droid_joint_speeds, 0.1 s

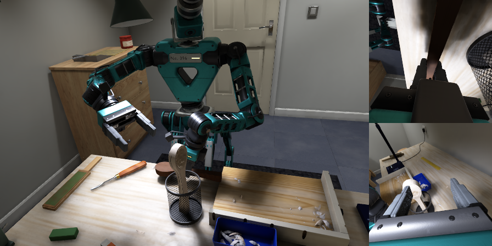R joints 83 15 -73 53 -63 40 -45, 678 47 288, 41 83 -37, 90 -44 0, 83. L joints 45 19 -36 83 53 -101 126, 509 115 52, 0 -27 -96, 100 -1 0, 19. Torso joints 143. Camera 1149 351 608, -83 -30 -47, -30 95 -8

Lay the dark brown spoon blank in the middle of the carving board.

[0.00, 0.00, 0.00, 0.00, 0.00, 0.00, 0.00, 0.12, 0.19, 0.55, -0.06, 0.27, 0.52, -0.07, 0.12, 1.00, -0.002]
